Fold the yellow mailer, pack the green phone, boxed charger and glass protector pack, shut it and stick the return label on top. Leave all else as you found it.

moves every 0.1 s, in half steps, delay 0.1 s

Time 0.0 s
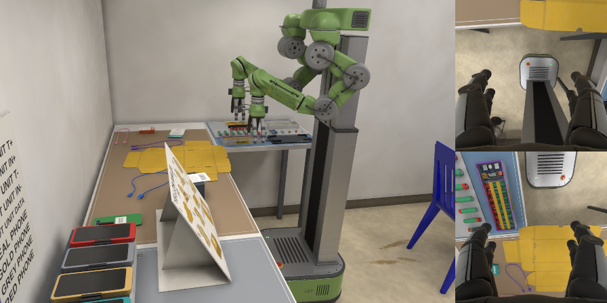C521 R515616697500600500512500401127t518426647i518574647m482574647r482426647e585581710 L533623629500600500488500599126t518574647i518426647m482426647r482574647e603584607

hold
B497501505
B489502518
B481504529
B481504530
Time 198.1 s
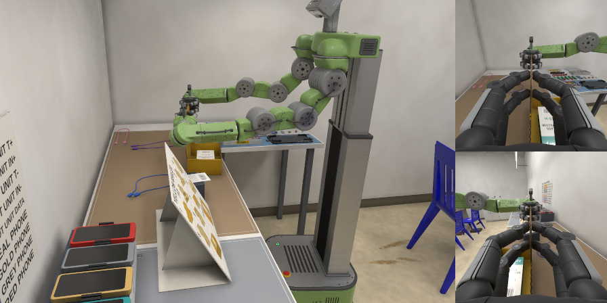C521 R454601659504500400400501496000t519493646i518506646m482506646r482493646e526582706 L456601618496500600600499504000t518507646i518493647m482493646r482507646e533591575

Rm500467477 Lr500467478
Re500538500 Li500533477m500533478
Re500540500
Re500540500 Lt501478486
Re500540500
Re500540500
Re500540500
Re500540500
Re500540500
Re500540500
Re500540500
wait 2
R514500503499500516500e511526500 L516500498500500514500e494498497
R527500504499500530500e527548498 L527502498499500530500e520520503
R535502504499500538500 L534504500498500540500e527534504
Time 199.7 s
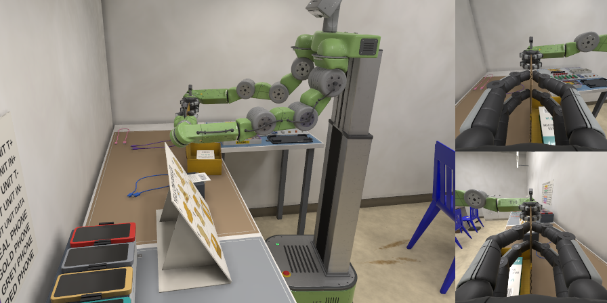C521 R455601659504500400400494496000t519494645i518506646m482506646r482493646e527584706 L457601618496500600600505504000t519506645i518493646m482494646r482506646e534591575

R535504504499500541500e530546498 L535504498498500540500e513522501
R533506504499498541500 L533506498498502540500
R530506504498498540500e511516500 L531506500499500541500e524532504
R531506503498500540500 L531506500499500541500e527538504
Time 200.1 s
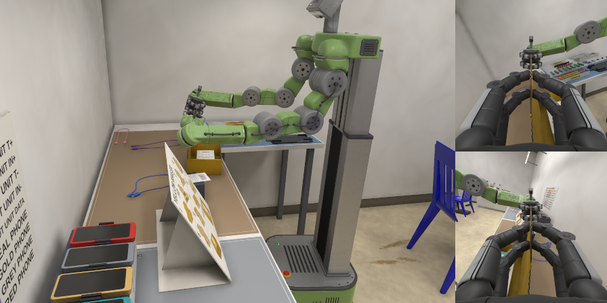C521 R462602659504501400406467496000t519494645i518506646m482505646r482493646e534594705 L463602618496501600595532504000t519506645i518493646m482494646r482507646e540596576

R533506504496500541500e527534498 L533506498498500540500e513518501
R531508503498500542500 L531508500498502540500
R530510504499498541500 L530510498499502541500
R528512503499498541500 L530512498499500541500
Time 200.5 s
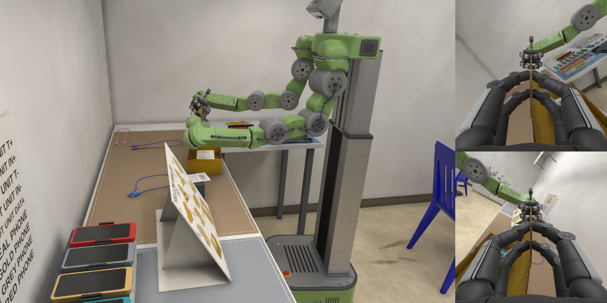C521 R467603659503500400418442497000t519494645i518506646m482505646r482493646e540599704 L469603618496500600582557503000t519506645i518493646m482494646r482507646e546601578

R528514503499500541500 L528512500499500541500
R527514504498500540500 L528514500498502540500
R527514504498500540500 L527514498498502540500
R525516503498498542500 L527514498498500540500
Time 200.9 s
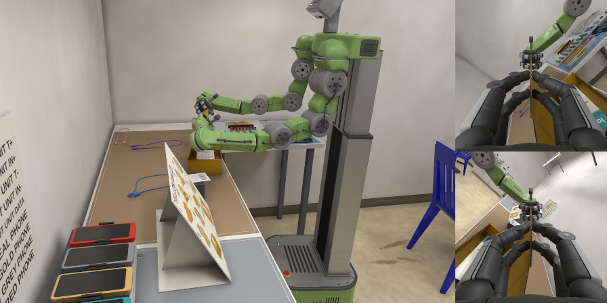C521 R473606660504500400437422498000t519494645i518506646m482505646r482493646e545604704 L475606619496500600563578502000t519506645i518493646m482494646r482507646e551606578

R525516503498500542500 L525514500499500541500
R523516503499500541500 L523516500499502541500
R520516503499500541500 L518516498498502540500
R517518503499498541500 L518516498498500540500
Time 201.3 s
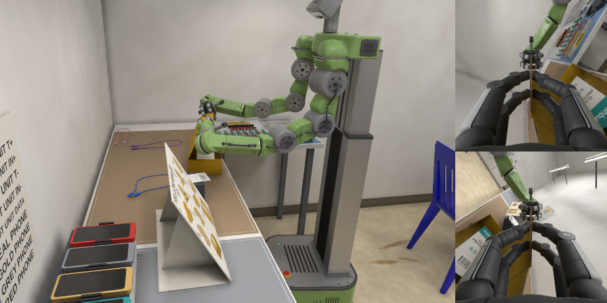C521 R477609660504500400461408498000t519494645i518506646m482505646r482493646e550609703 L479609619496500600539592502000t519506645i518493646m482494646r482507646e555610579

R517518503498500540500 L518518498498500540500
R517518503498500540500 L517518497498500540500t499478487i501534477m501532478r501467478
R516518504499500541500 L516518498498502540500
R514518503499500541500 L516518498498502540500
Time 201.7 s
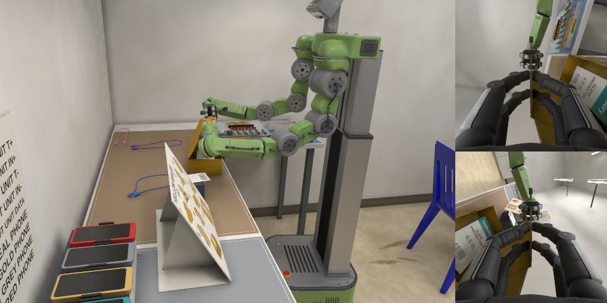C521 R480613660504500400488401500000t519494645i518506646m482505646r482493646e552612703 L482613619495500600512599500000t518506645i518493646m482494646r482507646e558614580

R514518503499500541500 L514516497498500540500
R509516503498500540500t500522487 L510516498498500540500
R504514501498500540500 L506514497498500540500
R501514501499500541500 L503512497499500541500
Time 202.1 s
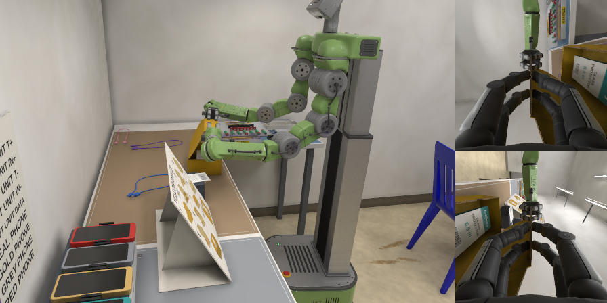C521 R482616660504500400515401501000t519494645i518506646m482505646r482493646e555615703 L484616619496500600485599499000t518506645i518493646m482494646r482507646e560616581

R501514501499500541500 L501514499499500541500
R503514503499500541500 L501514499498500540500
R503514503499500541500 L503512497496500541500
R501514501498500540500 L501512499496500541500
